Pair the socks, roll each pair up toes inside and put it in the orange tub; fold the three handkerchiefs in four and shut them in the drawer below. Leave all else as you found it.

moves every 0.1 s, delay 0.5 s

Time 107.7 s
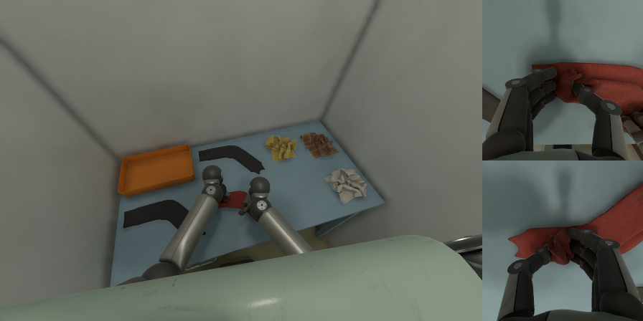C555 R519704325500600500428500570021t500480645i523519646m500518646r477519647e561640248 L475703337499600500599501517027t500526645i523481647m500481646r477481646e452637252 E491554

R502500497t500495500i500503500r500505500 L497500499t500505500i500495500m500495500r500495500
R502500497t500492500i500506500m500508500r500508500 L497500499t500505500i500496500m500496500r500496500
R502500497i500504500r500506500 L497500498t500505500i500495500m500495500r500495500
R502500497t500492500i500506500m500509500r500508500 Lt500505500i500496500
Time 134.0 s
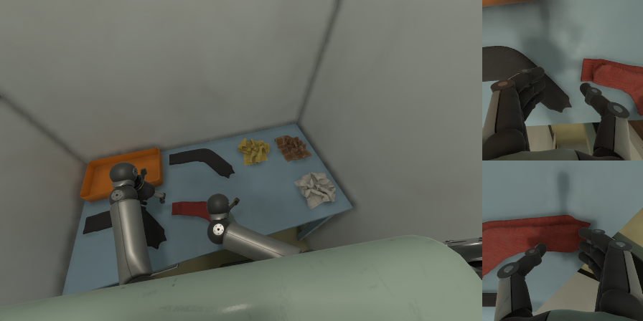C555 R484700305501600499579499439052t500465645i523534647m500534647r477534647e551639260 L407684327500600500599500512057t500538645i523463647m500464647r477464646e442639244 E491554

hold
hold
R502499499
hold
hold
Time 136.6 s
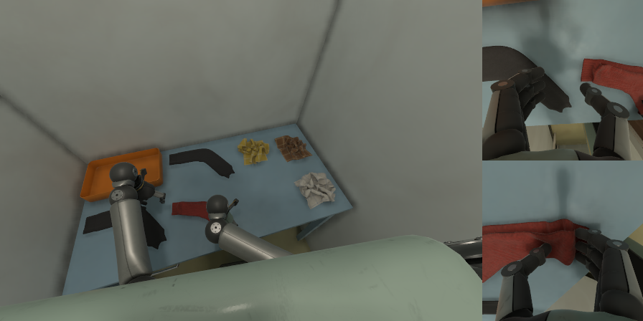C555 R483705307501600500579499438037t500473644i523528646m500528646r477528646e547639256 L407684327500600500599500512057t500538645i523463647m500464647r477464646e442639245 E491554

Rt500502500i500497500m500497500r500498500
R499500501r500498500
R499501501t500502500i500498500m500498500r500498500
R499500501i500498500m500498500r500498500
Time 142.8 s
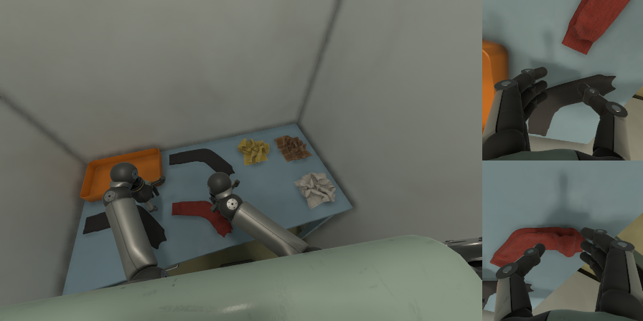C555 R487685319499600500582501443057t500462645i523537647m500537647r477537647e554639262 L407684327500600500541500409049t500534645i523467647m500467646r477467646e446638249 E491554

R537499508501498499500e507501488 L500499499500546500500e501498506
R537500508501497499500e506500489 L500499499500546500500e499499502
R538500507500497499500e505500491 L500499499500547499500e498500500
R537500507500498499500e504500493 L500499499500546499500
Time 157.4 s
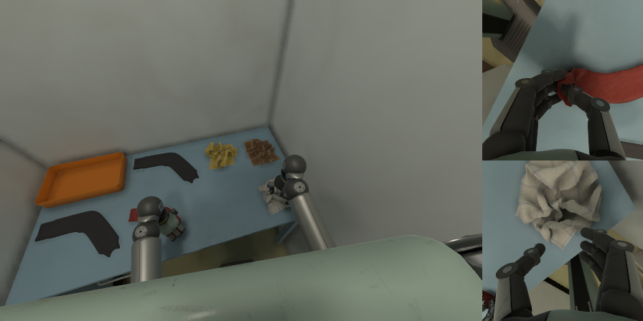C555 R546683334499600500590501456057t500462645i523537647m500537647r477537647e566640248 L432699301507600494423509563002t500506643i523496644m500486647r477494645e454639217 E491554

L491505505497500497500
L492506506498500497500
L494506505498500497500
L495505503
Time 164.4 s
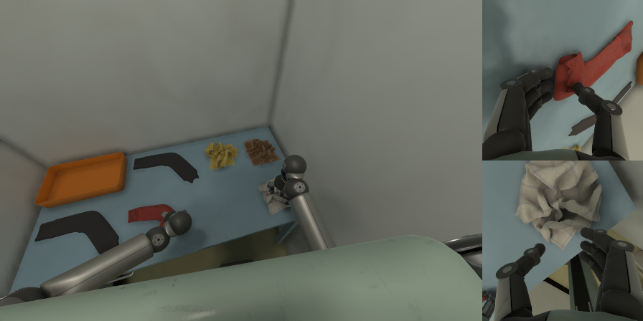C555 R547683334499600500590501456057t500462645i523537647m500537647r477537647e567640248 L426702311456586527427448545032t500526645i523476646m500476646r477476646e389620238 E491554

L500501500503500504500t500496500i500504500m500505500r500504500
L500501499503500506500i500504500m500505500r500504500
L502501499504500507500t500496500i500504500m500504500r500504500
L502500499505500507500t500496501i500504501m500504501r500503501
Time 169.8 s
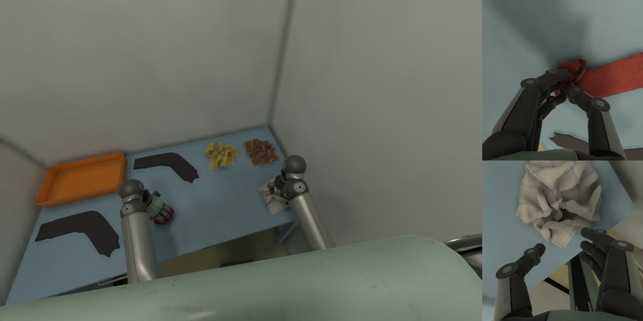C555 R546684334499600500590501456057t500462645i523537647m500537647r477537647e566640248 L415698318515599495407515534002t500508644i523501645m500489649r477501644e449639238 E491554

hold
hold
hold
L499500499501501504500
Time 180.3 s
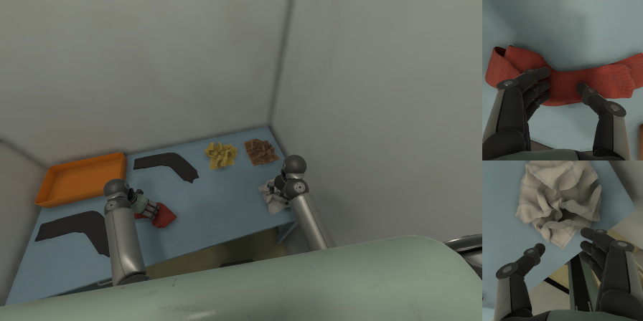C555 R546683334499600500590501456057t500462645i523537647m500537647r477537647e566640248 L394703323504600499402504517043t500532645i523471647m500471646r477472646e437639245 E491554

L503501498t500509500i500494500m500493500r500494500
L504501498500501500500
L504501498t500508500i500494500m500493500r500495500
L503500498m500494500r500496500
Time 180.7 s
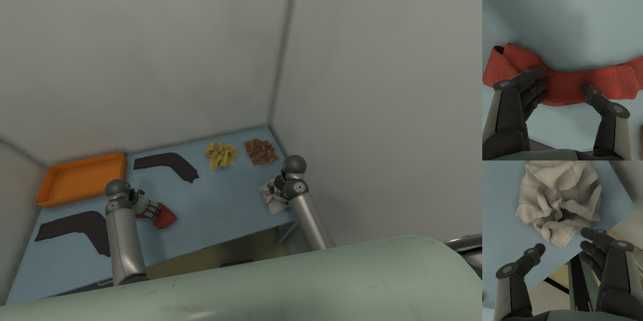C555 R546683334499600500590501456057t500462645i523537647m500537647r477537647e566640248 L395703322504600499402504518056t500539645i523466646m500466646r477466646e438639244 E491554

L502500498500501500500t500507500i500494500m500492500r500494500
L503501498t500506500m500493500
Lt500507500i500494500m500492500r500494500
L502501499t500506500i500494500m500494500
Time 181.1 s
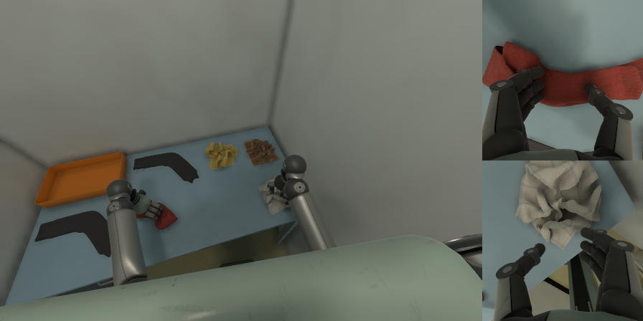C555 R546683334499600500590501456057t500462645i523537647m500537647r477537647e566640248 L397704322503600499402503519067t500545645i523461646m500460646r477461646e438639243 E491554

L502501499
Lt500503500i500496500
Lt500502500i500497500m500499500
Lt500501500m500500501
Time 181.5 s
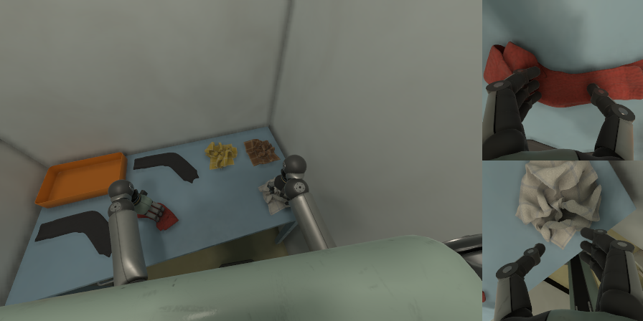C555 R546683334499600500590501456057t500462645i523537647m500537647r477537647e566640248 L398704321503600499402503521080t500550645i523456646m500453646r477456646e439639242 E491554

Lm500501500
Lt500495500i500501500r500502500
Lt500490500i500504500m500504500r500505500
Lt500485500i500507500m500506500r500507500
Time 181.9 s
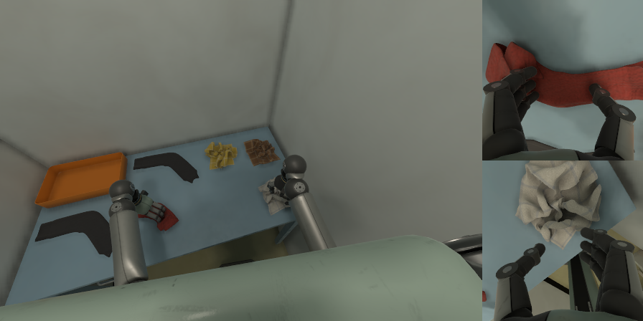C555 R546683334499600500590501456057t500462645i523537647m500537647r477537647e566640248 L398704322503600499402503520087t500553645i523450647m500449647r477452646e439639242 E491554

Li500507500m500506500
Lt500492500i500505500
Lt500497500
Lt500497500i500504500m500504500r500504500
Lt500498500
hold
Lm500502500
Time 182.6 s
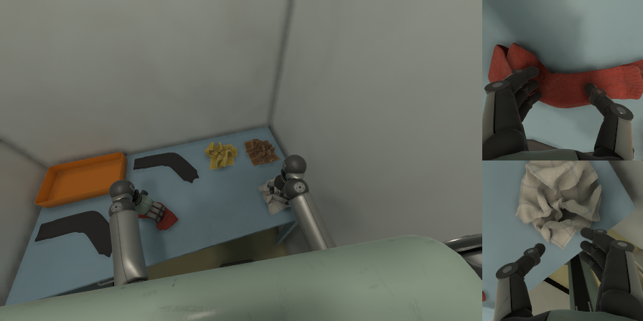C555 R546683334499600500590501456057t500462645i523537647m500537647r477537647e566640248 L398704322503600499402503521073t500544645i523455646m500453647r477458646e439639242 E491554

Li500502500m500502500
L500498499500500500500t500499500
L500494499
L501489499500501500500
L503484498501503501500
L505481497501505503500t500501500i500499500r500498500
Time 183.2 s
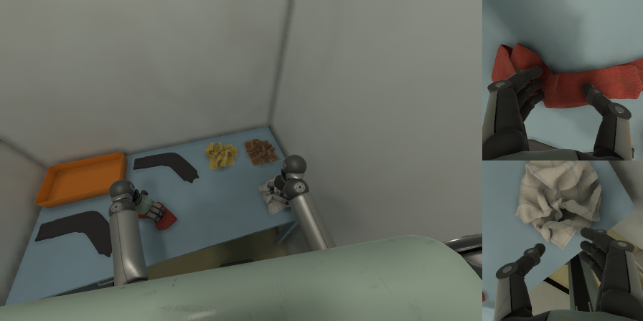C555 R546683334499600500590501456057t500462645i523537647m500537647r477537647e566640248 L398704322503600499402503521066t500541645i523459646m500457646r477462646e439639242 E491554

L513481494502508506500i500498500r500497500
L521482492503512509500t500498500i500502500m500502500r500502500
L526487490503513509500t500496500i500504500m500505500
L527491490504513509500m500505500
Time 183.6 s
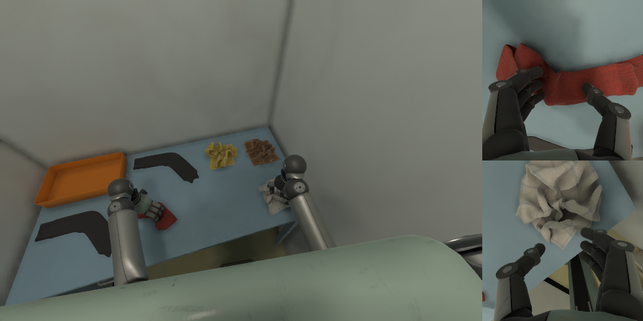C555 R547683334499600500590501456057t500462645i523537647m500537647r477537647e567640248 L399701321503600499402503521065t500541645i523461646m500458646r477462646e439639242 E491554

L526496490505513508500t500496500i500502500m500502500
L523499490505513508500t500499500i500501500m500501500
L520501491505512507500m500501500
L517502491504510506500
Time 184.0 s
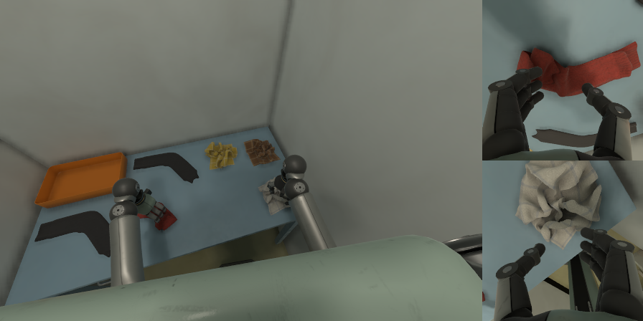C555 R547683334499600500590501456057t500462645i523537647m500537647r477537647e567640247 L404693319494600502406493533064t500541645i523460646m500459646r477461646e439640233 E491554

L513502493503507504500
L509502495502505503500m500501500
L505501498501503501500
L502500499501501500500
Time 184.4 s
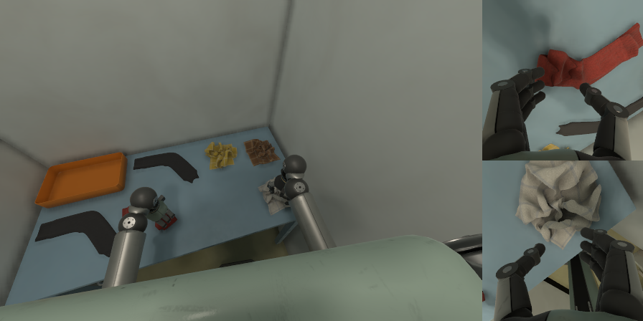C555 R546683334499600500590501456057t500462645i523537647m500537647r477537647e566640248 L415691316482598511416478550057t500537645i523464646m500463646r477464646e430638219 E491554

hold
hold
L498501498499501499500t500501500i500499500m500499500r500499500
L497504497498502498500
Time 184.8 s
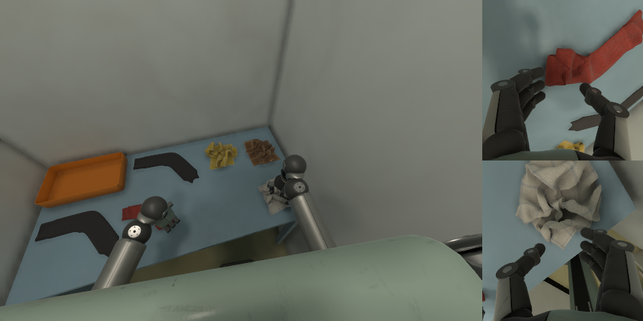C555 R547683334499600500590501456057t500462645i523537647m500537647r477537647e567640248 L421693312476595519425469559056t500538645i523464646m500463647r477464646e417634213 E491554

L496508496497502497500
L496510496496502496500i500501500m500501500r500500501
L497511496496502495500i500501500m500501500
L498512497496502495500r500501500
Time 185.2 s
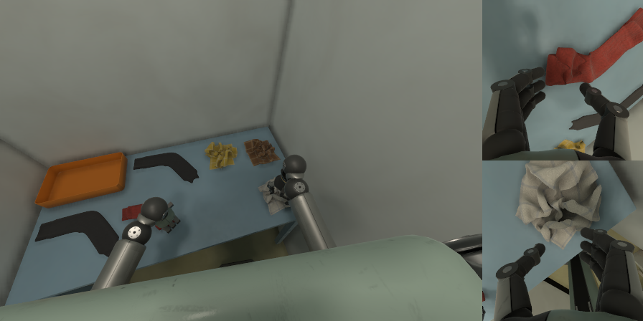C555 R546683334499600500590501456057t500462645i523537647m500537647r477537647e566640248 L421693312476595519425469559056t500538645i523464646m500464647r477464646e416634213 E491554

L499512498496502496500
L499510500497501497500
L500508499
L500506499499500499500
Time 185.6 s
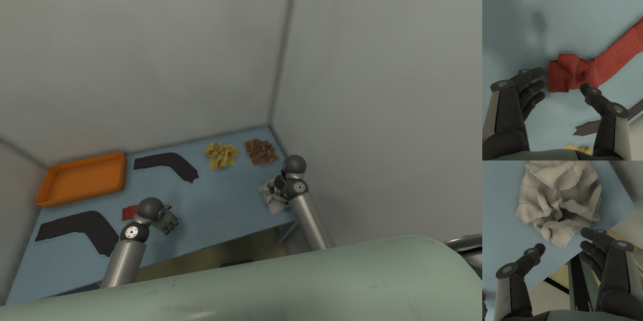C555 R546683334499600500590501456057t500462645i523537647m500537647r477537647e566640248 L419697311482597515426477563057t500538645i523463646m500463647r477463647e425636212 E491554

hold
hold
hold
hold
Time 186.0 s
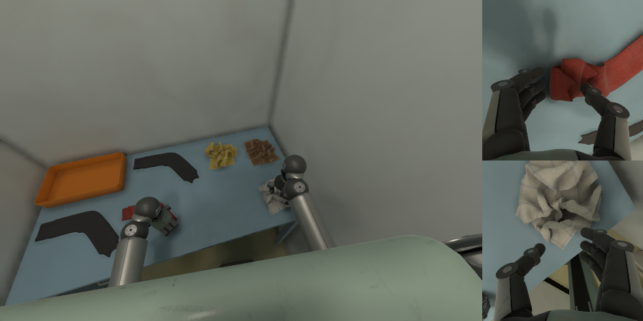C555 R546684334499600500590501456057t500462645i523537647m500537647r477537647e566640248 L419702311488599510426485565057t500538645i523464646m500464647r477464647e434639215 E491554

hold
L500500499
hold
L501501499
L502501498501499501500t500496500i500502500m500502500r500502500
L503501498502499502500t500493499i500504500m500504500r500504500
L503501498503500503500t500489498i500506499m500505499r500505499
L502500497504500504500m500505500r500505500
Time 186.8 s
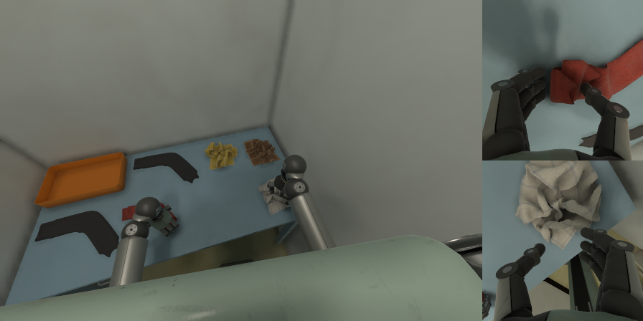C555 R546683334499600500590501456057t500462645i523537647m500537647r477537647e566640248 L419703311489599509426485565057t500538645i523464646m500464647r477464647e435639216 E491554

L502499497504500505500t500491499i500506500m500506500r500506500
L502499498505500506500
L503498498507500507500t500493500i500506500m500505500r500505500
L503498498507500507500m500504500r500504500
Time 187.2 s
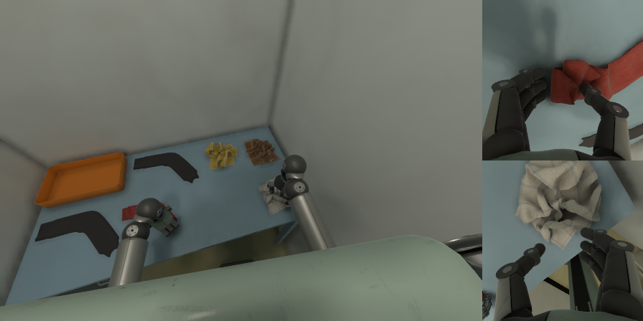C555 R546684334499600500590501456057t500462645i523537647m500537647r477537647e566640248 L419703311487599511425484565052t500536645i523465646m500466646r477466646e433638215 E491554

L502500498506500506500t500494499i500506499m500506499r500506499
L502500498504500504500i500504500r500505500
L502499499503500503500t500501502i500501501m500501501r500501501
L502499499503500504500t500500502i500503501m500502501r500502501
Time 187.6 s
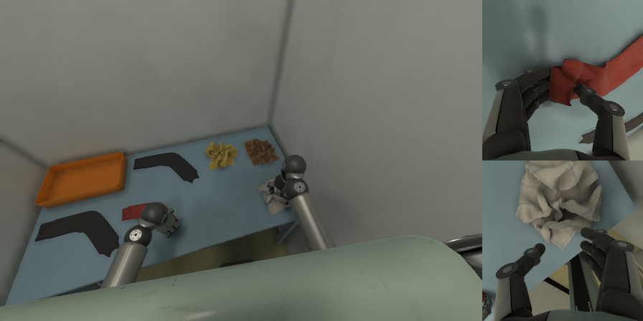C555 R546684334499600500590501456057t500462645i523537647m500537647r477537647e566640248 L420703310480597517427474563036t500526643i523472646m500472646r477472646e420635211 E491554

L502500499504500504500t500499502i500503501m500503501r500503501
L502501499504500504500t500497501i500504500m500504500r500504500
L502501499505500505500t500496500i500505500m500504500r500505500
L499497507508499507500t500495500i500505500m500504500r500505500
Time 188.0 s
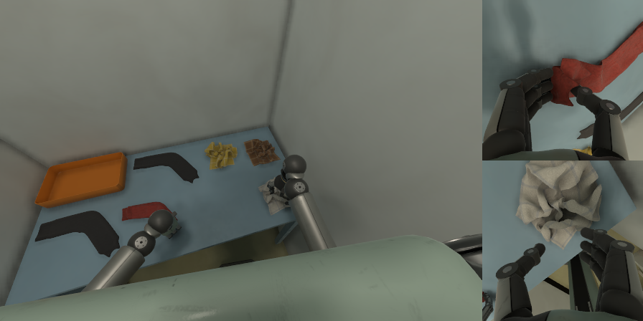C555 R547683334499600500590501456057t500462645i523537647m500537647r477537647e567640248 L421703309472593524430463561026t500521643i523477646m500477646r477477646e401627215 E491554

L492485526514493509500t500495500m500504500
L501496508510498509500t500496500i500505500m500504500r500505500
L509512481501505507500t500496500i500505500m500504500r500505500
L507513477t500495500i500505500m500504500r500505500
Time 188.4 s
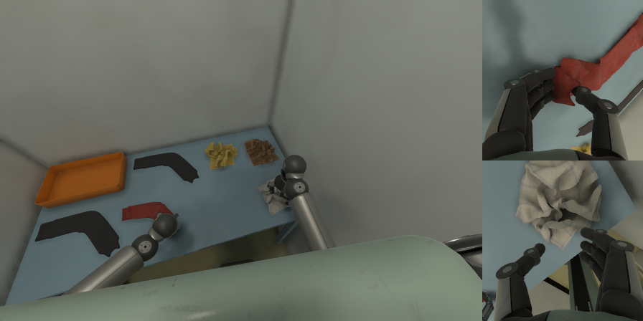C555 R547683334499600500590501456057t500462645i523537647m500537647r477537647e567640248 L421703309466589529432455558022t500520645i523480646m500480646r477481646e391622223 E491554

L503503490499501502500i500505500m500504500r500505500
Lt500495500i500505500m500503501r500505500
L501500499t500495500i500505500m500504501r500505500
Lt500495500i500505500m500505500r500505500
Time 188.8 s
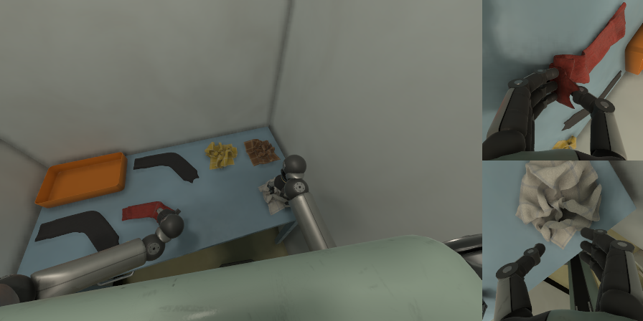C555 R547683334499600500590500456057t500462645i523537647m500537647r477537647e567640248 L419700316455580540435440547014t500515645i523485646m500484646r477485646e383613247 E491554

Lt500494500i500505500m500506500r500505500
Lt500498499i500505500m500502499r500505500
Lt500495498i500501500m500503499r500501500
Lt500490496i500503499m500506498r500503499
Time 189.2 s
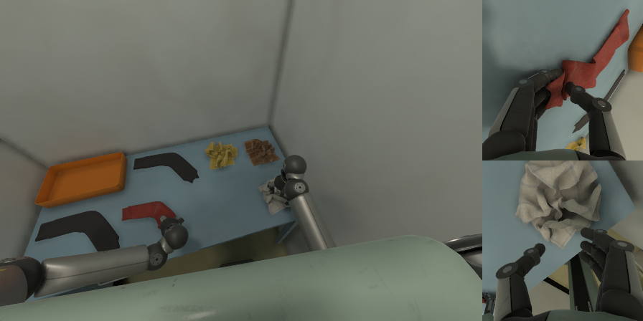C555 R547683334499600500590501456057t500462645i523537647m500537647r477537647e567640248 L421704309453578541441437551004t500511645i523491647m500489646r477491647e384612252 E491554

Lt500486494i500504498m500509497r500504498
Lt500485493i500505497r500505497
hold
hold
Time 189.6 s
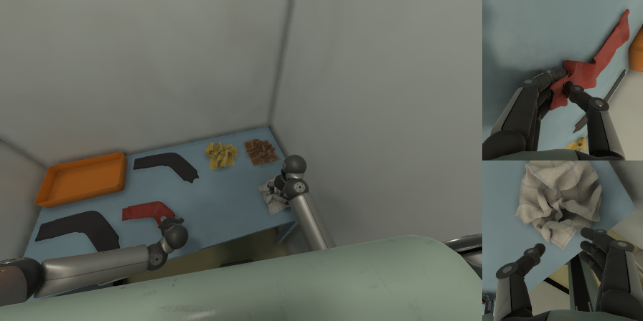C555 R547684334499600500590501456057t500462645i523537647m500537647r477537647e566640248 L421704309453578540441438551002t500511647i523496647m500491648r477496647e384612252 E491554

hold
hold
hold
L502499499498500497500
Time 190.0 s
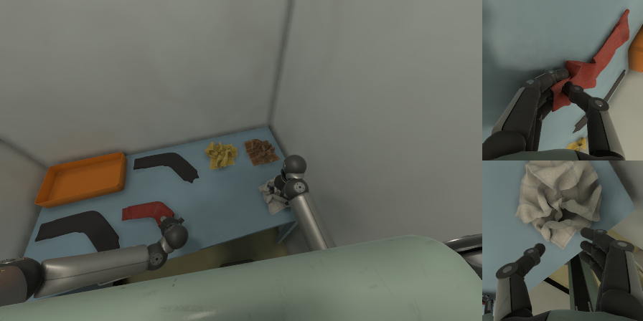C555 R547683334499600500590501456057t500462645i523537647m500537647r477537647e567640248 L421704309453578541441438551002t500509646i523500645m500490648r477500645e384612252 E491554

L501497499496501495500
L500495499495501494500
L500494501494501493500
L499494501494501493500m500511496
L497493502495500493500
L498493503495499493500
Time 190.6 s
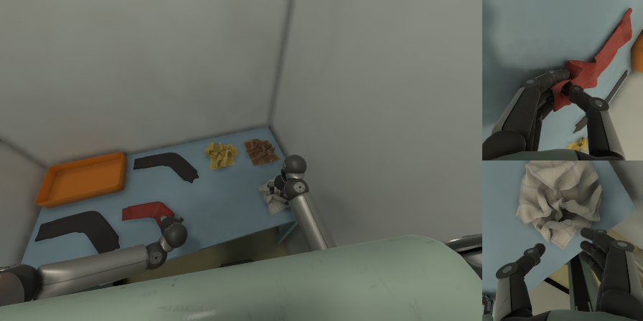C555 R547684334499600500590501456057t500462645i523537647m500537647r477537647e567640248 L421704309455581539439441552002t500509646i523501644m500490648r477501644e383613248 E491554

L496494502494498493500
L494495502493497492500
L494495502492497491500
L494496502491497490500
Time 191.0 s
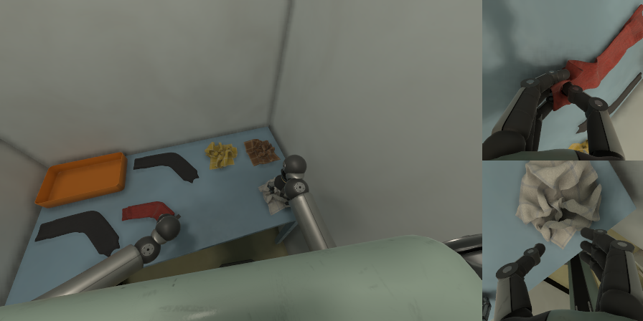C555 R547683334499600500590501456057t500462645i523537647m500537647r477537647e567640248 L422702309464588531434453558001t500508645i523501644m500488648r477501644e387619229 E491554

L494498502490497489500
L494499503490496488500
L495499503490496488500
L495500503491496488500
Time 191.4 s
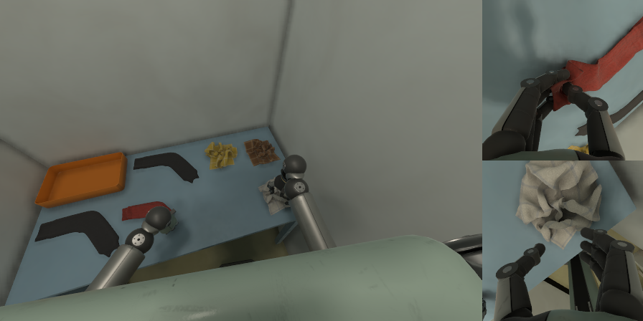C555 R547683334499600500590501456057t500462645i523537647m500537647r477537647e567640248 L421700310476595521427468561001t500507645i523501644m500488648r477501644e407630213 E491554

L495501504491496488500
L494502505491496488500
L493504505491496488500t500489495
L493505505493496490500
